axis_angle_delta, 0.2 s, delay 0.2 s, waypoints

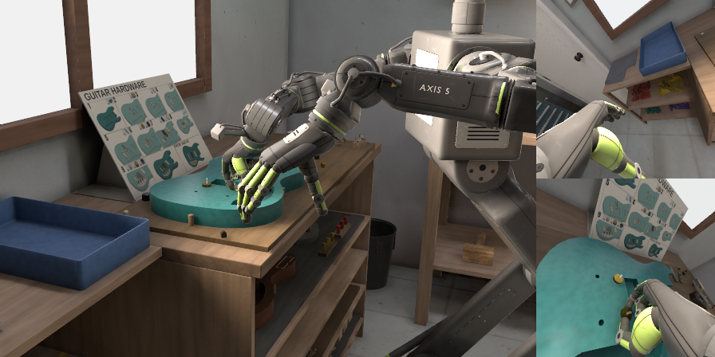R 506 -69 51, 0 1 -100, 49 -87 -1, 7, tips 17 32 105, 18 62 107, 6 45 63, -10 42 56, -22 42 51. L 418 421 185, 0 0 -100, -99 -12 0, 96, tips 15 12 123, 21 -106 124, 4 -106 125, -13 -107 122, -28 -104 102. Base. Camera 468 1281 496, -3 -96 -29, -100 3 1

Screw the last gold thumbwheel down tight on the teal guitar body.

right position: 0.1 -0.1 0.1; rotation: -0.02 0.00 -1.00 41.2; gripper: 0.0; thumb: 0.1 0.4 -0.2; index: 0.1 -0.6 -0.3; middle: 0.0 -0.1 0.1; ring: 0.0 0.0 0.0; little: 0.1 -0.1 0.1
left position: 0.1 -0.1 0.0; rotation: 0.83 0.55 0.02 0.4
base: 0.0 0.0 0.0
